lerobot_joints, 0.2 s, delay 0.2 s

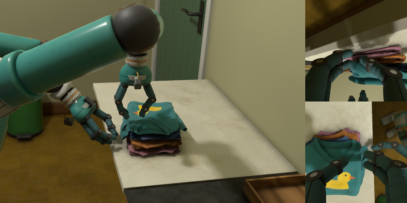R joints 150 73 -115 113 -66 71 86, 473 -184 899, 0 1 -100, -90 44 0, 28, tips 0 -23 145, 12 22 147, -12 22 147. L joints 97 32 -75 126 -155 77 154, 427 -137 813, 53 -54 -65, 77 63 11, 12, tips 0 15 145, 12 -14 147, -12 -14 147. Torso joints 354. Base. Camera -127 -1062 1418, 55 73 -41, 81 -58 6
{"right_j1.pos": 149.6, "right_j2.pos": 72.5, "right_j3.pos": -115.0, "right_j4.pos": 113.5, "right_j5.pos": -65.9, "right_j6.pos": 71.2, "right_j7.pos": 86.4, "right_grip.pos": 22, "right_thumb_x.pos": 0.0, "right_thumb_y.pos": -23.1, "right_thumb_z.pos": 145.3, "right_index_x.pos": 11.5, "right_index_y.pos": 22.0, "right_index_z.pos": 146.6, "right_middle_x.pos": -11.5, "right_middle_y.pos": 21.8, "right_middle_z.pos": 146.6, "left_j1.pos": 97.3, "left_j2.pos": 31.7, "left_j3.pos": -75.4, "left_j4.pos": 126.3, "left_j5.pos": -154.7, "left_j6.pos": 77.3, "left_j7.pos": 153.6, "left_grip.pos": 10, "left_thumb_x.pos": 0.0, "left_thumb_y.pos": 15.1, "left_thumb_z.pos": 145.4, "left_index_x.pos": 11.5, "left_index_y.pos": -14.2, "left_index_z.pos": 146.9, "left_middle_x.pos": -11.5, "left_middle_y.pos": -14.2, "left_middle_z.pos": 147.1, "t1.pos": 354.0, "forward.pos": 0.0, "left.pos": 0.0, "turn_left.pos": 0.0}

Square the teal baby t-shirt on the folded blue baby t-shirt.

{"right_j1.pos": 149.6, "right_j2.pos": 71.9, "right_j3.pos": -117.7, "right_j4.pos": 116.9, "right_j5.pos": -70.7, "right_j6.pos": 66.7, "right_j7.pos": 90.3, "right_grip.pos": 22, "right_thumb_x.pos": 0.0, "right_thumb_y.pos": -23.3, "right_thumb_z.pos": 145.3, "right_index_x.pos": 11.5, "right_index_y.pos": 22.2, "right_index_z.pos": 146.5, "right_middle_x.pos": -11.5, "right_middle_y.pos": 22.0, "right_middle_z.pos": 146.5, "left_j1.pos": 97.4, "left_j2.pos": 31.8, "left_j3.pos": -75.3, "left_j4.pos": 126.4, "left_j5.pos": -154.6, "left_j6.pos": 77.4, "left_j7.pos": 153.6, "left_grip.pos": 10, "left_thumb_x.pos": 0.0, "left_thumb_y.pos": 15.4, "left_thumb_z.pos": 145.5, "left_index_x.pos": 11.5, "left_index_y.pos": -14.1, "left_index_z.pos": 146.9, "left_middle_x.pos": -11.5, "left_middle_y.pos": -13.4, "left_middle_z.pos": 146.2, "t1.pos": 353.2, "forward.pos": -0.1, "left.pos": -0.1, "turn_left.pos": 0.0}
